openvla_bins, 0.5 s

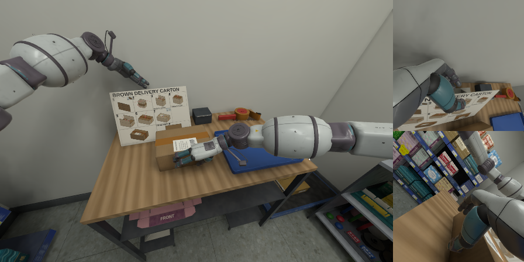R -34 146 586, -52 56 64, -82 -14 -55, 92, tips 21 2 153, 30 114 155, 6 114 154. L -289 -270 726, 80 55 26, 22 13 -97, 40, tips 21 -28 153, 30 -88 155, 6 -89 154. Base. Camera 537, 0 -79 -61

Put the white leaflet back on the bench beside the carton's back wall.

128 128 128 128 128 128 197 128 128 128 128 128 128 128 128 128 139 152 146 128 128 128 54 128 123 127 128 133 127 128 132 128 128 128 128
